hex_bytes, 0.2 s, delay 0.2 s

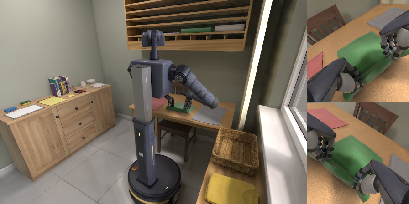R 300 702 1465, -28 96 -8, 33 17 93, 5, tips 16 35 126, 21 55 126, 4 56 127, -12 48 122, -28 49 109. L 181 702 1533, 8 96 -28, -63 -17 -75, 1, tips 15 -36 126, 22 -52 126, 3 -52 126, -12 -47 122, -28 -49 109. Base. Camera 788, -1 39 92, 100 3 0

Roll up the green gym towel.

7F08847CE90E830839FFF8008008008008008008008008008008008008008008007F67767D86E98247B9FFF800800800800800800800800800800800800800800800800800800
